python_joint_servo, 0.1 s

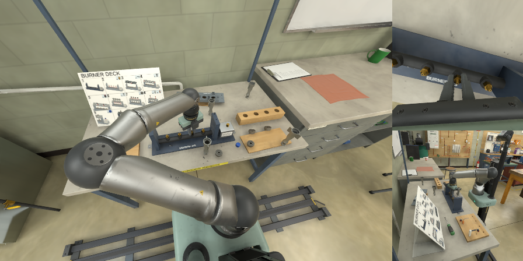R joints -76 58 -92 126 62 73 114, 419 72 72, 0 0 -100, 34 -94 0, 13. Torso joints 431. Base. Camera 5 135 635, 59 -12 -80, -20 -98 0
arm.servo_j([-1.326, 1.012, -1.600, 2.200, 1.086, 1.275, 1.981])
arm.gripper.move(0.013)
torso.move(0.431)
base.move(0.000, 0.000, 0.000)

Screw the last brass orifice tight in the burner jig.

arm.servo_j([-1.325, 1.011, -1.598, 2.197, 1.085, 1.274, 1.976])
arm.gripper.move(0.028)
